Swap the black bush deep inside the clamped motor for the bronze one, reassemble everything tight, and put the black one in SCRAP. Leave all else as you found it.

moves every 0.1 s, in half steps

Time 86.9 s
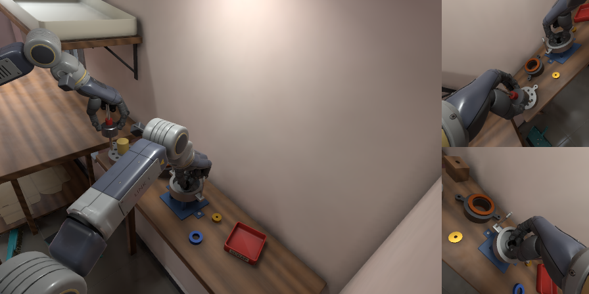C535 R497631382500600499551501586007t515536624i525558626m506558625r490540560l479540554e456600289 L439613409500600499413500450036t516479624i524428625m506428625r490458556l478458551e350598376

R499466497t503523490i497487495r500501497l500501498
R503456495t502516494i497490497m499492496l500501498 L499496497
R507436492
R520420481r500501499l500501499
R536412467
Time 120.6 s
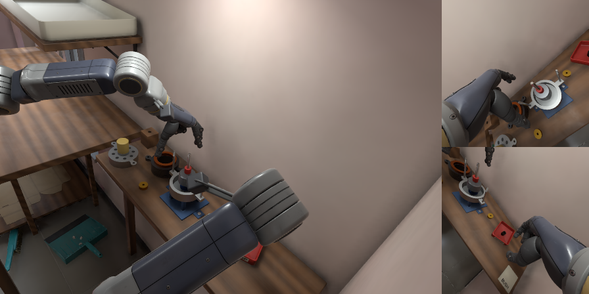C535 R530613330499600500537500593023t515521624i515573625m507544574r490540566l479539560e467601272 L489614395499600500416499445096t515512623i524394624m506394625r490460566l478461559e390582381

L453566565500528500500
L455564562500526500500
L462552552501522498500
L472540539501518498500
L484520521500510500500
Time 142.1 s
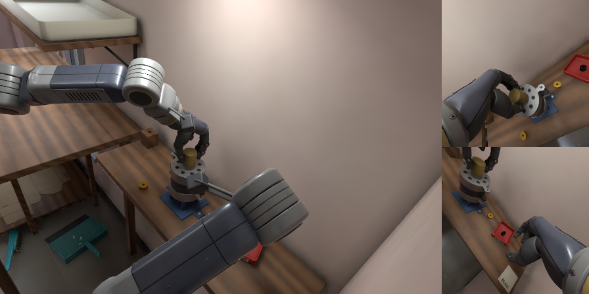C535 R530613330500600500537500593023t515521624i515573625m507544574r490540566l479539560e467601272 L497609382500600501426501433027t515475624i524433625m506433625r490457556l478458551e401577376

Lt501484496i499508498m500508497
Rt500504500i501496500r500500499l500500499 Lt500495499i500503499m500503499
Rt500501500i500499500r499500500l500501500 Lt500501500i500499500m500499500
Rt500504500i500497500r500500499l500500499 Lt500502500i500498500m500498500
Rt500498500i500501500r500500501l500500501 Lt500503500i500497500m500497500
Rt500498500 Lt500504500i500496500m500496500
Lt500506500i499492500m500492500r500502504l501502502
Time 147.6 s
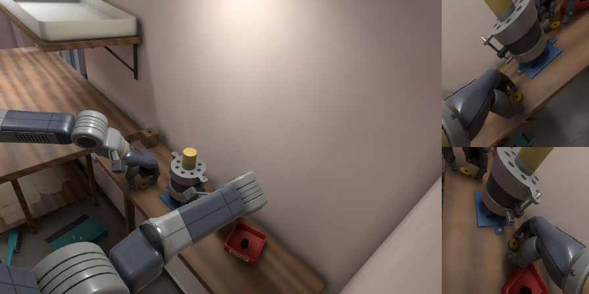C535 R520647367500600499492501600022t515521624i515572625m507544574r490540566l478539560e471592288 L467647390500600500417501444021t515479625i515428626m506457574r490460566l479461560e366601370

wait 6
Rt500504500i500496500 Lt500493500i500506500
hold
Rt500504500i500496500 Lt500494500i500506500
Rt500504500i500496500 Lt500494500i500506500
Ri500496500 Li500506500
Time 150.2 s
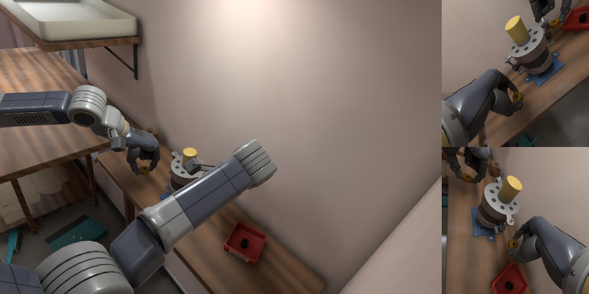C535 R519625368500600500492500600009t515529624i515563625m507544565r490541558l478541553e472591288 L468629390501600501417501444009t515471624i516436625m506456564r490459557l479460552e368598375

R477392505m500501498r500501498 L521406503e540460536
R463400509 L532408504r500499499l500499499e551452535
R452430512 L545422506e559448530
R448476515m500500499r499502499l500501499 L560440508
R457506511 L564462508
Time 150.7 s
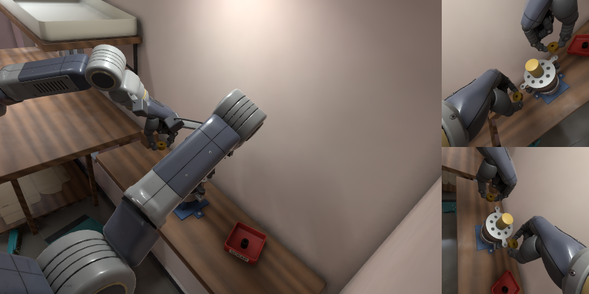C535 R510608371500600500492500600010t515529624i515563625m507545563r490542556l478542551e472589291 L478610392500600500417500444010t515471624i516436625m506455563r490458556l478458551e382585383

R479506505 L558486507
L537500504
L515500501
hold
hold
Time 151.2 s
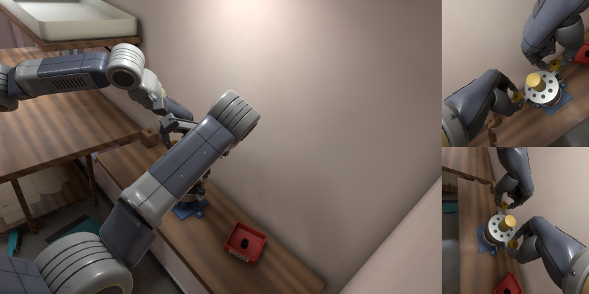C535 R508609372500600500492500600010t515529624i515563625m507545562r490543555l478542551e471590291 L487609393500600500417500444010t515471624i516436625m506455563r490458556l478458551e390580382

hold
R499506493517500502500 L489510496509500487500
R500514488530500503500 L483518493517498477500
R498514487522500501500 L484514491512498482500
R498508495 L494506494
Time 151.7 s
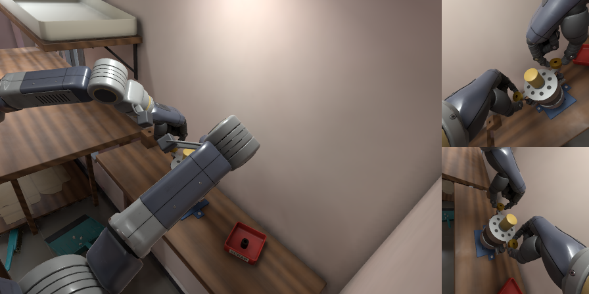C535 R507611370499599514492486599010t515529624i515563625m507545562r490543555l478542551e467596286 L485611392512599508419515444010t515471624i516436625m506455563r490458556l478458551e383587380

R499506502 L500506500
R499504506 L503506504
R497502505 L503502504
R497500505497500501500 L503500504498500504500
R496498507485500499500 L504500502492500514500
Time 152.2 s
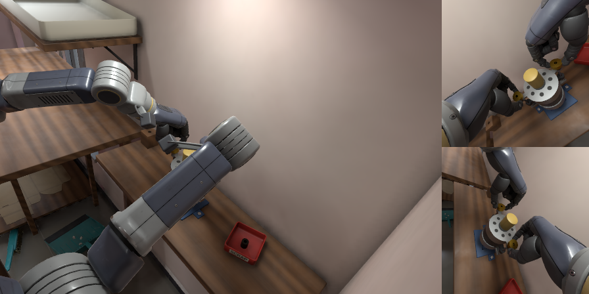C535 R508612371498599512492488599010t515528624i515562625m507545562r490543555l478542551e467595286 L486613393509599507418512443009t515470624i516436625m506455563r490458556l478458551e383587380

R496498507474500497500 L504500502486500522500
R497500505480500498500 L502500501489500517500
R497502501491508500500 L496502498494508506500
R496502498498540499500i501492497 L495500497499542502500e484492516
R496502498500576500500 L496500495499576502500
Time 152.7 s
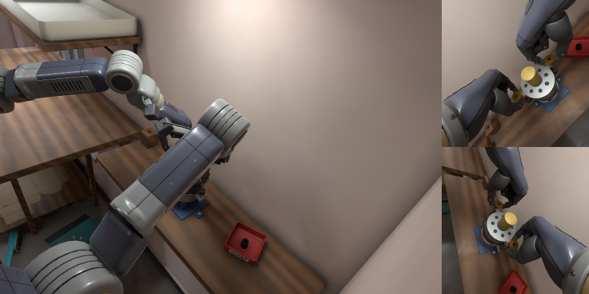C535 R508613372500600500512500599010t514528624i515562625m507545562r490543555l478542551e468593289 L486613393499600501408499461009t515470624i515435626m506455563r490458556l478458551e387582383

R496500498500594500500 L497500496500592500500
R498500499498596499500 L497500496498596499500
R498500499499574497500 L497500496498574499500e512468516
R498500499501536498500 L497500496498536499500
L497498496500510500500
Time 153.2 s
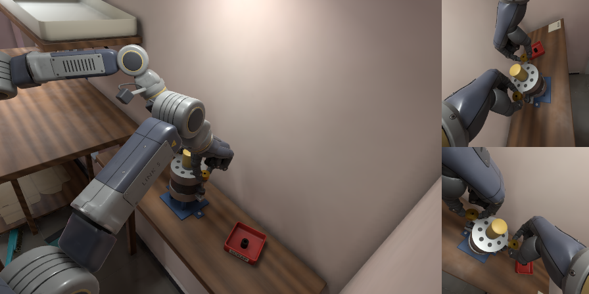C535 R508613372500600500566500575010t513529624i515563625m507545562r490543555l478542551e460598290 L487613393500600500402500520009t515469624i515435626m506455563r490458556l478458551e387576387

hold
Rt504512497
Rt502506499i500496499 Lt500495499i501506499
R498498499t499500500i500499500 Lt501500500i500500501
Rt500498500i500501500 Lt500501500i500499500
Rt500497500i500503500 Lt500503500i500498500
Rt501497500i500504500 Lt500504500i500497499
Rt501493500i500508500m500499503r500499502l500499501 Lt500508500i500492499m500500502r500501502l500501501
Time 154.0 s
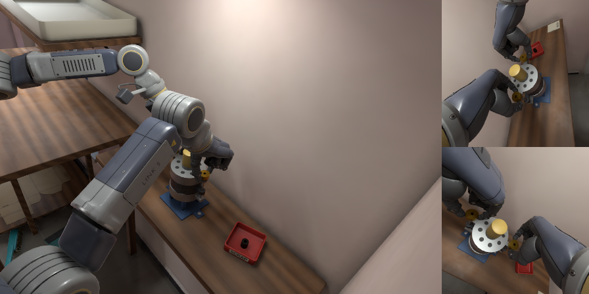C535 R508613372500600500566500575015t513525624i515566625m507545562r490543555l478542551e460597290 L486613393500600501402499520014t515473624i515433626m506455563r490458556l478458551e387576387

R497490496t501486500i500516500m500499507r501496504l501497503 L498490499t500515500i500485499m500501506r500503503l501502505
R498476495t501484500i500517500m499499509r500499505l501498506 L496476500t500517500i500483500r500501506l500501504
R501472494503494499500t501488500i500513500r500499503l501498505 L495472502500496496500m500500506l501502504
R502480492509484496500t501494500i500506500m500500505r500501505l500500502 L489482503499490486500i500495500m500500506r500501503l500501504
R501492489513476493500l500500502 L485494506497484480500t501503500r500500502l501501504
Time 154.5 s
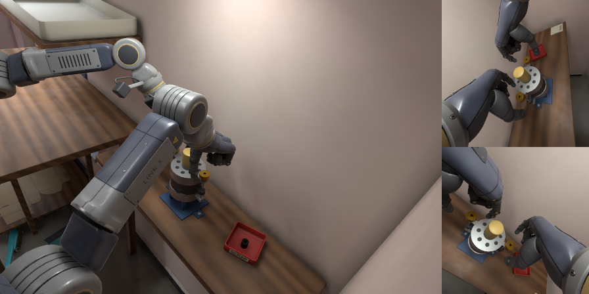C535 R508609371501600503562497579041t514508624i515586625m506543572r490541561l478539556e461597289 L486609393504600500401504517041t514491624i515414625m506456571r490460562l479461557e384577388

R502498488515474494500m500500502 L483500506496482477500r500500502
R502500488515472494500r500500502l501499502 L483502506497482476500r500500502
R502502488515472494500l500500502 L481504506500482475500r500500502
R504502489515472494500r500499501l500500502 L483504506499480477500
R504502489515472494500r500499501 L484504505497480476500e458540472
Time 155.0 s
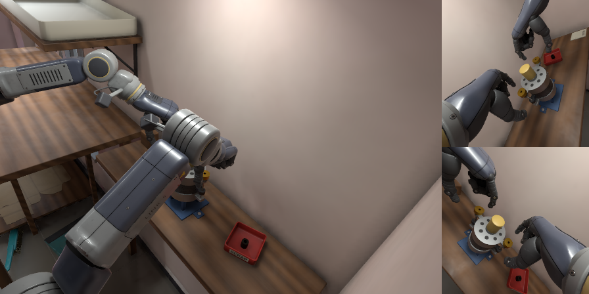C535 R509609369504599516542484590042t515507624i515586625m506543574r490541565l478539559e460602282 L482609395524597501403524501043t515493624i515414625m506456574r490460565l479461559e371590383

R503504486515472494500 L486502504499486481500e469530478
R503504486515474494500l501500500 L493500501500494491500
R504502489516474493500
R504502489516472493500
R504502489512478495500
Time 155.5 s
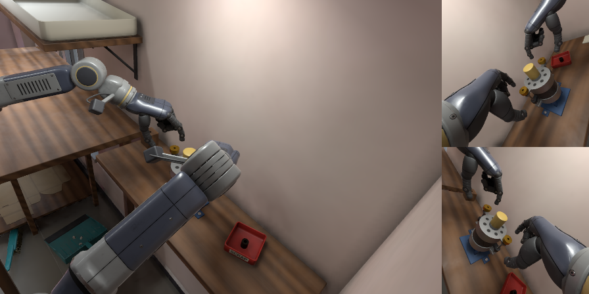C535 R511610367504595532514468594042t515507624i515586625m506543574r490540566l479539560e459604277 L481610396534594502406534492043t515493624i515414625m506456574r490460565l479461559e367594379

hold
hold
hold
R488518505 L489518503
R482536508502498501500 L484536505
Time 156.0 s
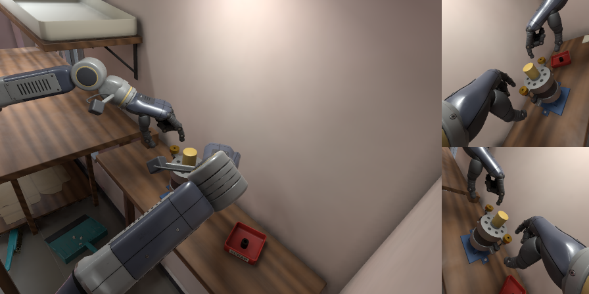C535 R510611366504594534509466593042t515507624i515586625m506543574r490540566l479539560e459604276 L480611396534594502406534493043t515493624i515414625m506456574r490460565l479461559e366595379

R489534496 L489534494
R501516482500500500500 L498518483
R502506483 L502506483
hold
hold
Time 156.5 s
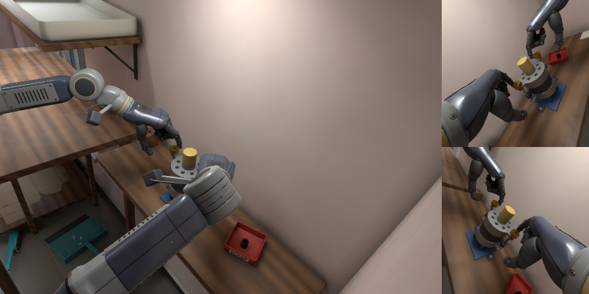C535 R509616365503594534509466593044t515507624i515589625m506543574r490540566l479539560e456606274 L479616395534594503406535492044t515493624i514412625m506456574r490460565l479461559e364597376

Ri500496500 L499500493i502502501
R499498493 L500500491
R502498480i500495501 L503500479
R505498466 L504500463i502503500
R494498460i501491501 L494500458i503505500
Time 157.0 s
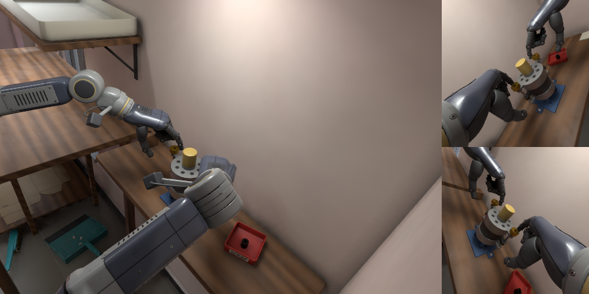C535 R510616362503594534509466594046t515507624i513594625m506543574r490540566l479539560e456606273 L480616393535594503407535492045t515493624i514409625m506456574r490460565l479461559e365598375

R477500462i502488501 L477500462i503507500
R460500481i503488501 L463498480i502508500
R454500504i504490500 L460498503
R466500525i502497500 L469500524i499499500
R487500536i500504500 L486500533i498497500
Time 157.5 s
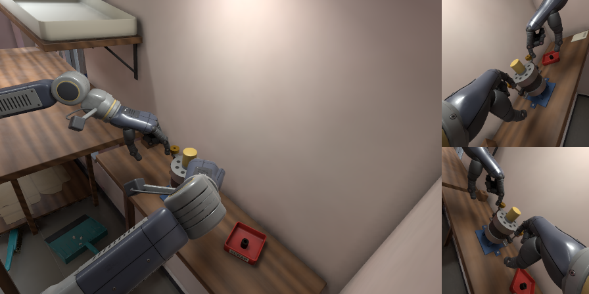C535 R503616360503594534509465593039t515507624i516580625m506543574r490540566l479539560e451609270 L473616390534594503406535493042t515493624i517416625m506456574r490460565l479461559e360601371

R508500534i499506500 L508500532
R520500525 L523500524
R532498508i499503500 L532500508i499495500
R534498492i499502500 L537500491i500493500
R528498474 L532500472i500492500e520490509
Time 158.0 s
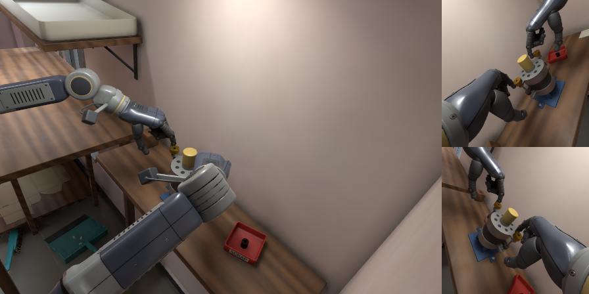C535 R508616366503594534508466594043t515507624i515588626m506543574r490540566l479539560e456606274 L478616396534594503406534492040t515493624i514418625m506456574r490460565l479461559e364598375

R517498461 L519498458i501492500
R496498457i499495500 L497496452
R478498461i500491500 L478496458i503501501
R461498479i503489501 L464496478i503504501
R453498502i504491501 L461498501i502506501
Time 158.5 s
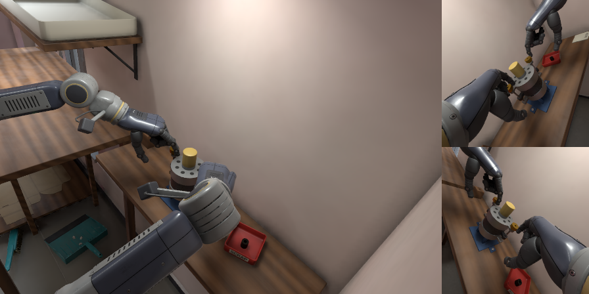C535 R508616357504594535511465593043t515507624i512587625m506543574r490540566l479539560e453608270 L477616388534594503406534493045t515493624i516409625m506456574r490460565l479461559e362601372

R459502525i504495501 L470500522i500504500
R482502536i501500500 L485502535i499503500
R506502535i500503500 L507502538
R521500528i499504500 L522502530
R531498510 L534500509i498496499
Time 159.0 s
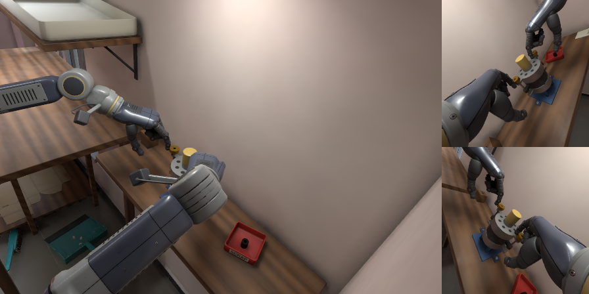C535 R504617365503594534509466594041t515507624i516585626m506543574r490540566l479539560e454607273 L474616395534594502406534493040t515493624i516419626m506456574r490460565l479461559e361599374

R534498492i499503500 L539500492i498493499
R524498472i499501500 L532498472i499492500
R513498459 L517496457i501492500
R494498458i500495500 L497496452i502496500
R476498464i501491500 L478496461i503501500
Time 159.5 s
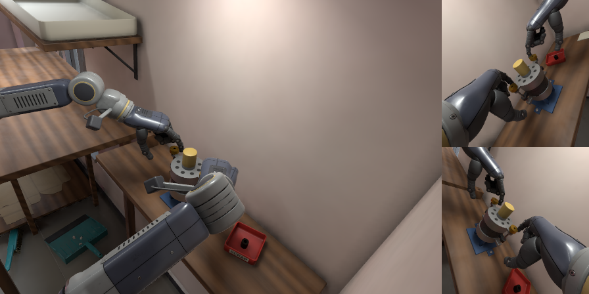C535 R510617361503594534509466593046t515507624i513594625m506543574r490540566l479539560e455607272 L480617392534594502406534492046t515493624i513408625m506456574r490460565l479461559e364599374

R460498482i503490501 L464496478i503505501
R452500503i504492501 L459498500i502507501
R460504526 L470500522i500506501e481498506
R484502537i501500500 L486502533
R506500535i500503500 L508500536
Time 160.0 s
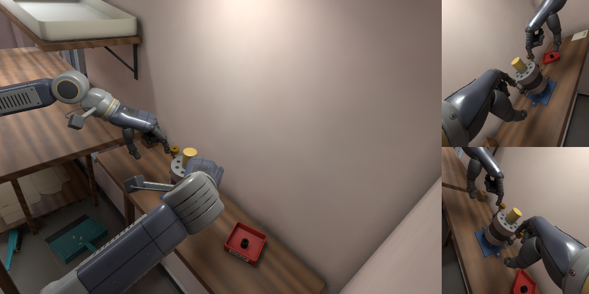C535 R503616361503594534509465593041t515507624i516583625m506543574r490540566l479539560e452608271 L473616390534594502406535493043t515493624i517414626m506456574r490460565l479461559e359601372

R520500527i499504500 L524500527
R532498508 L534498509i499497499
R533498491i499503500 L537498491i499493499
R525498475 L530498471i500491499
R514500462i499498500 L517498457i501491500
